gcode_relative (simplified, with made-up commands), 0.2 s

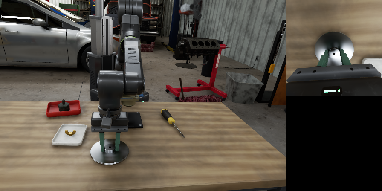R 459 -482 21, 0 0 -100, -68 -73 0, 35. Base. Camera 863 -846 439, -56 73 -39, 77 63 7

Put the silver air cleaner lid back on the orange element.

G91 G1 X-0.4 Y-0.1 Z7.0 A0.0 B0.0 C0.0 S25.4
